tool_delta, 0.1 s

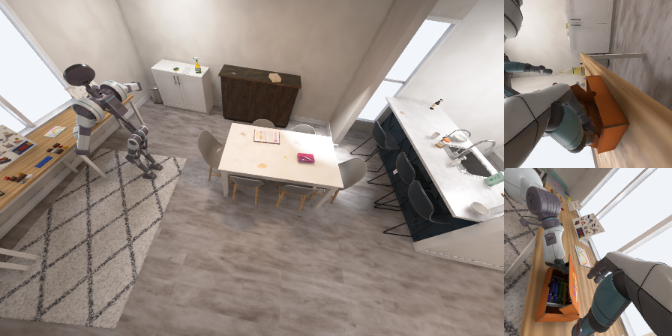R -2012 1454 1995, -32 94 7, -69 -19 -70, 100, tips 21 -3 153, 30 118 155, 6 118 154. L -2084 1579 1852, -81 52 29, -29 7 -95, 0, tips 20 -41 153, 30 -55 152, 6 -59 154. Base. Camera 1660, 7 79 60, 100 -8 0

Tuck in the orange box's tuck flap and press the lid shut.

R503545511502513511501t500500500i500500500m500500500 L500500501500500500500t505487496i499504498m500505497 B500500500
